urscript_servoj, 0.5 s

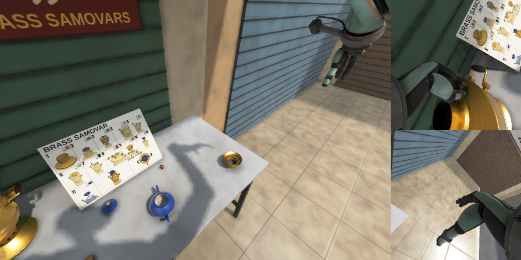R joints 126 83 -102 86 -140 118 -139, 519 -440 530, 1 0 -100, 50 -87 0, 81, tips 13 -10 103, 18 89 104, 3 90 105. L joints -4 97 -7 89 102 -45 22, 437 591 245, -1 1 -100, -99 -17 1, 18, tips 13 -24 104, 20 -54 105, 5 -54 105. Torso joints 271. Base. Camera 131 -9 691, 77 -9 -63, -10 -99 1
servoj([2.1999, 1.4544, -1.7730, 1.4941, -2.4362, 2.0526, -2.4334]) # right
rq_move(0) # right
set_thumb([0.013, -0.010, 0.103]) # right
set_index([0.018, 0.089, 0.104]) # right
set_middle([0.003, 0.090, 0.105]) # right
servoj([-0.0663, 1.6857, -0.1140, 1.5449, 1.7851, -0.7783, 0.3786]) # left
rq_move(198) # left
set_thumb([0.013, -0.024, 0.104]) # left
set_index([0.020, -0.054, 0.105]) # left
set_middle([0.005, -0.054, 0.105]) # left
set_torso([0.271])
set_base([0.000, 0.000, 0.0000])

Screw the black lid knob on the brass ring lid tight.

servoj([2.2025, 1.4541, -1.7735, 1.4930, -2.4373, 2.0546, -2.4357]) # right
servoj([0.4631, 1.3337, -0.1181, 0.9290, 2.4505, -1.7909, -0.7956]) # left
rq_move(247) # left
set_thumb([0.014, -0.039, 0.100]) # left
set_index([0.019, -0.047, 0.103]) # left
set_middle([0.005, -0.047, 0.102]) # left
set_base([0.000, 0.000, 0.0004])
